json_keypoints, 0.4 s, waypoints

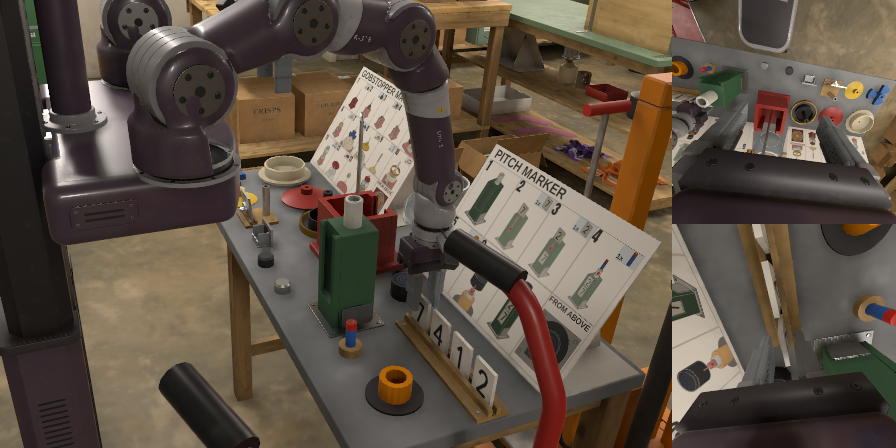R 468 -120 72, -2 0 -100, -100 0 2, 30. L 290 177 401, 0 0 -100, 0 100 0, 94. Base. Camera -76 -965 743, 35 81 -47, 92 -38 4
{"right": {"points": [470.1, -119.1, 191.9, 492.8, -119.4, 71.5, 443.3, -119.6, 72.3]}, "left": {"points": [290.7, 177.1, 521.3, 290.5, 234.1, 401.4, 290.5, 120.1, 401.3]}, "base": [0.0, 0.0, 0.000]}

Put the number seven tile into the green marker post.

{"right": {"points": [469.3, -119.2, 191.2, 477.6, -119.5, 71.1, 457.6, -119.6, 71.3]}, "left": {"points": [290.4, 177.1, 521.3, 290.2, 234.2, 401.4, 290.2, 120.2, 401.3]}}
